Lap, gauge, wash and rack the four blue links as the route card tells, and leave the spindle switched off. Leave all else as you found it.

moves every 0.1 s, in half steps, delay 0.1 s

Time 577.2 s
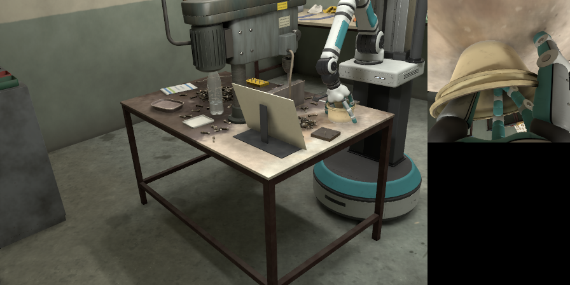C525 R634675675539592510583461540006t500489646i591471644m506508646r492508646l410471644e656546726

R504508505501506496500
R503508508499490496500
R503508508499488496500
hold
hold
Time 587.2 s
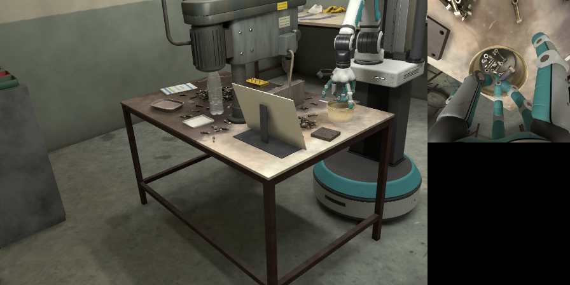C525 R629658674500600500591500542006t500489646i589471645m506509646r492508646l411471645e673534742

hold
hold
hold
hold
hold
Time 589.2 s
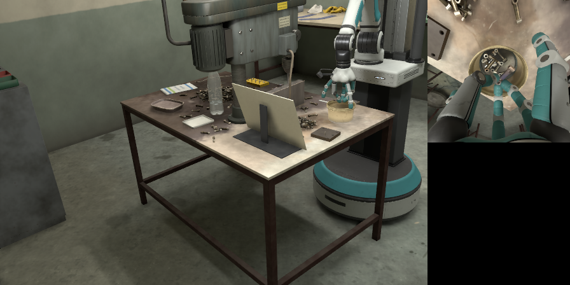C525 R629658674500600500591500542006t500489646i589471645m506509647r493509646l411471645e673534742

hold
hold
hold
hold
hold
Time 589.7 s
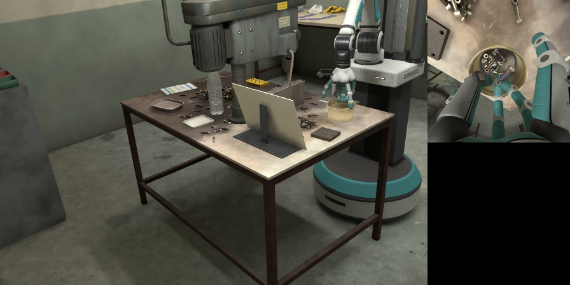C525 R629658674500600500591500542006t500489646i589471645m506509647r493509646l411471645e673534742

hold
hold
hold
hold
Rm492490493
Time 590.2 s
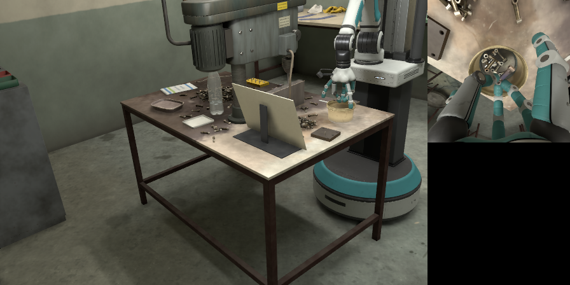C525 R629658674500600500591500542006t500489646i589471645m506509647r493509646l411471645e673534742

hold
hold
hold
hold
hold
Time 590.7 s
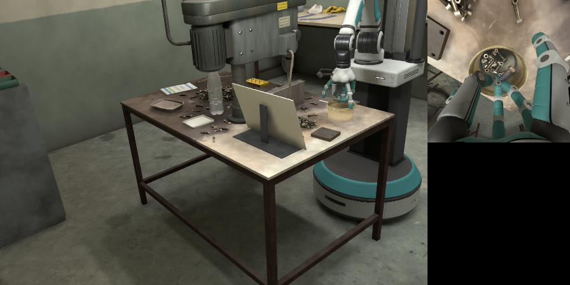C525 R629658674500600500591500542006t500489646i589471645m505510647r493509646l411471645e673534742

hold
hold
Rm494489492r507489492
hold
hold
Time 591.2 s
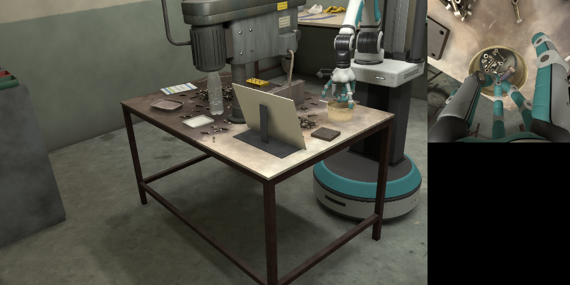C525 R629658674500600500591500542006t500489646i589471645m506509646r493508646l411471645e673534742

hold
hold
hold
hold
R492496488500498500500
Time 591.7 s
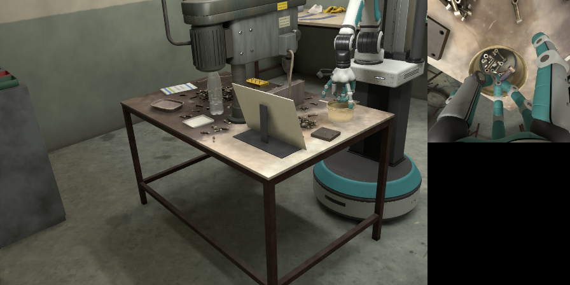C525 R629658674500600500591500542006t500489646i589471645m506509646r493508646l411471645e673534742

R480494471500496500500t500513492m494491494r506490494
R465492446498494501500
R453490425498492501500t500512493m495492495r506491495
R445490413500490500500r506491494
R444496409500488500500
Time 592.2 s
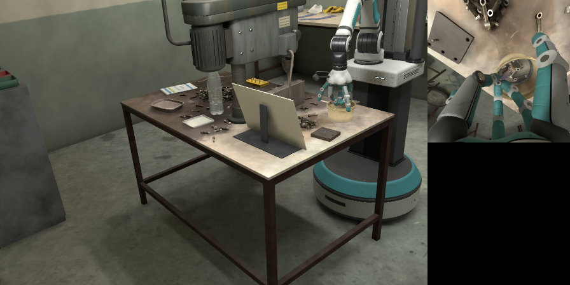C525 R620656660500600500588500547006t500489646i589471645m506510646r492508647l411471645e668538734

R446508409498488501500t500511494
R446518409498490501500
R449524412498490501500
R453524419499490503500m496492495r506492494
R465518440499494503500
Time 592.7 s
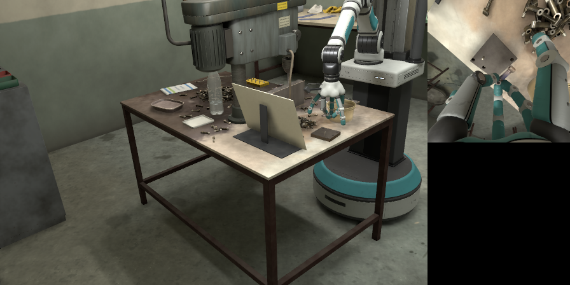C525 R606661634501600500583499556006t500488646i589471645m506509646r492508647l411471645e656554714

R479510463498496501500
R490502484
hold
hold
hold
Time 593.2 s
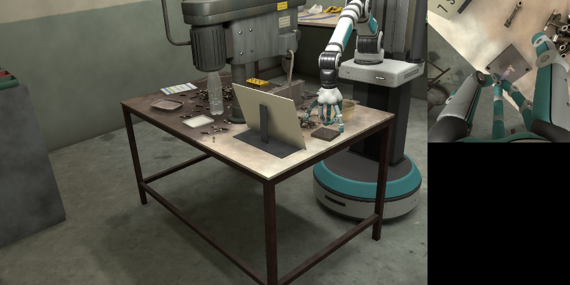C525 R601663626500600500581500558006t500488647i589471645m506509646r493508646l411471645e652564707

hold
hold
hold
R499496503
hold
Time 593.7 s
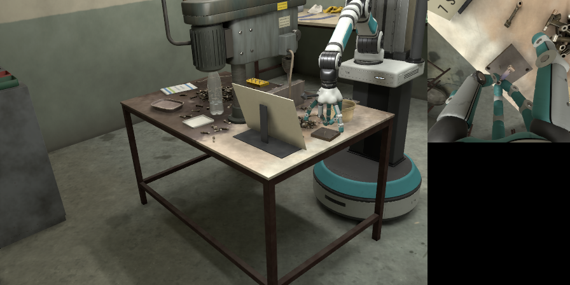C525 R601663626500600500581500558006t500488647i589471645m506509646r493508646l411471645e652563707

hold
hold
hold
hold
hold
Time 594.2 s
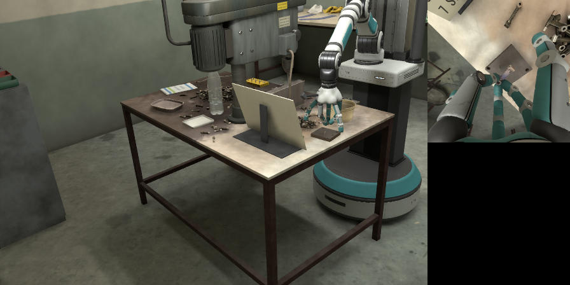C525 R601663626500600500581500558006t500488647i589471645m506509646r493508646l411471645e652564707

hold
hold
hold
hold
hold
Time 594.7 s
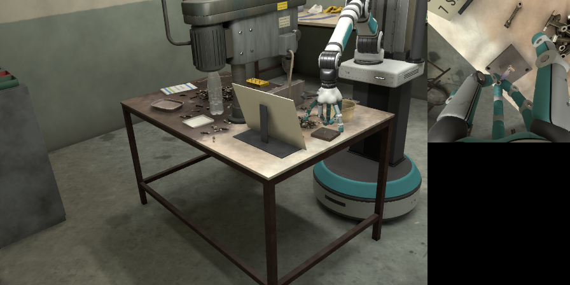C525 R601663626500600500581500558006t500488647i589471645m506509646r493508646l411471645e652564707

hold
hold
Rt501512493m495493496r505492495
hold
hold
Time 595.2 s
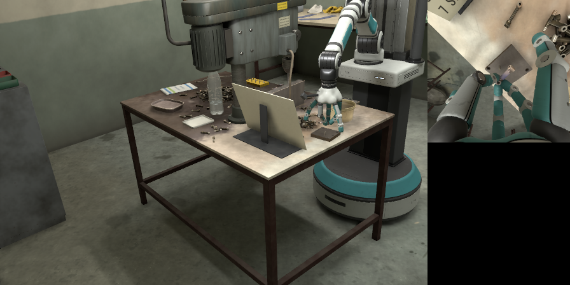C525 R601663626500600500581500558007t500489646i589471645m506509647r493508646l411471645e652564707

hold
hold
hold
hold
hold
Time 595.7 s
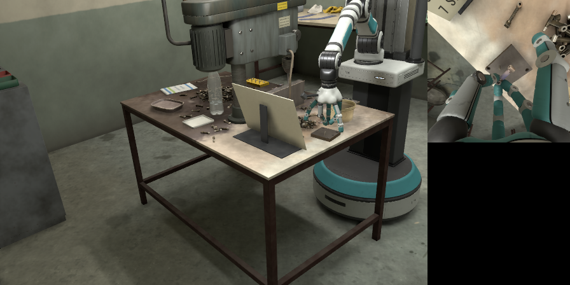C525 R601663626500600500581500558007t500489646i589471645m506510647r492509647l411471645e652564707

hold
hold
hold
hold
hold
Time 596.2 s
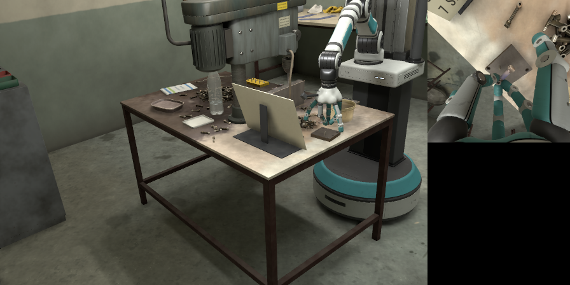C525 R601663626500600500581500558007t500489646i589471645m506510647r492509647l411471645e652564707

hold
hold
hold
hold
R497508503503500501500
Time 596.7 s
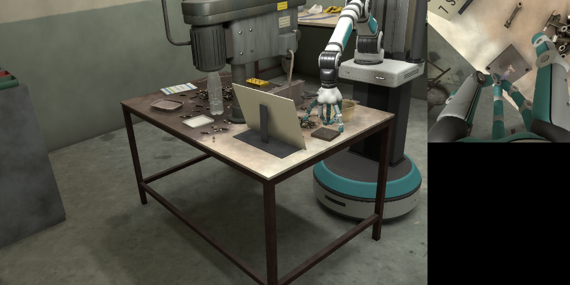C525 R601663626500600500581500558007t500489646i589471645m506510647r492509647l411471645e652564707

R495520504503502501500
R493532504504502501500
R493536504505502502500
R495530504
R499520503
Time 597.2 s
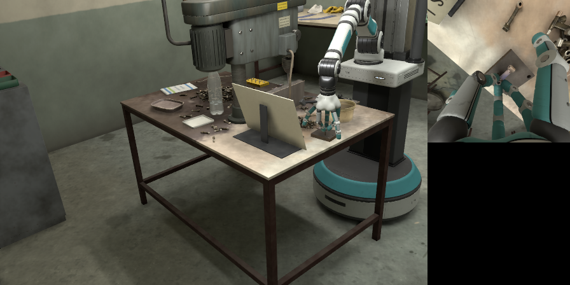C525 R600670627499600503582499557007t500489646i589471645m506510647r492509647l411471645e651568705

R499516503
R501518502497500499500
R501516502
R501512504497500499500
R501510504
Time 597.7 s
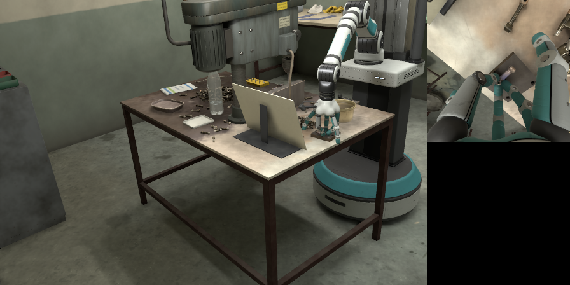C525 R599675627499600502582499557006t500489646i589471645m506510647r493509646l411471645e650570704

hold
hold
hold
hold
hold
